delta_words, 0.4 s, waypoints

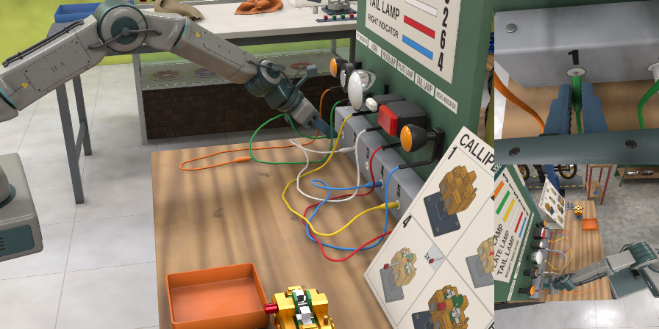R 184 590 1408, 73 67 11, 16 -2 -99, 10. Camera 639, -1 43 90, 100 3 0

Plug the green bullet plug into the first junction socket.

R right 12 down 1 away 2 tipaway 0 close 10
